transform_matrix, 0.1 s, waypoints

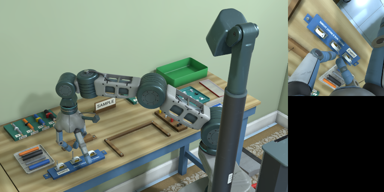R 528 367 90, 0 0 -100, -7 100 0, 5, tips 0 -12 157, 124 0 138, 0 12 158, -124 0 138. Base. Camera -677 832 1091, 72 -46 -52, -53 -85 3
matrix: -0.997 -0.074 0.000 0.528 -0.074 0.997 -0.004 0.367 0.000 -0.004 -1.000 0.090; gripper: 0.005; thumb: 0.000 -0.012 0.157; index: 0.124 0.000 0.138; middle: 0.000 0.012 0.158; ring: -0.124 0.000 0.138
base: 0.000 0.000 0.000

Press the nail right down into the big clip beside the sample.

matrix: -0.997 -0.080 0.002 0.521 -0.080 0.997 -0.003 0.370 -0.002 -0.003 -1.000 0.084; gripper: 0.000; thumb: 0.000 0.008 0.148; index: 0.118 0.000 0.143; middle: 0.000 -0.016 0.142; ring: -0.118 0.000 0.143
base: 0.000 -0.001 0.000
